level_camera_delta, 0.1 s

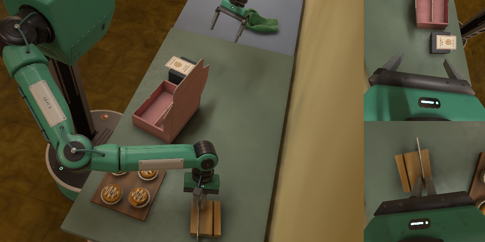R 103 1051 457, -2 94 -34, -100 0 6, 14. L 210 860 1122, -33 86 -39, -77 0 64, 110. Base. Camera 1113, 4 79 61, 100 -4 0

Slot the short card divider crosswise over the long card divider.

R500513500499500499500 L500500500 B500500500
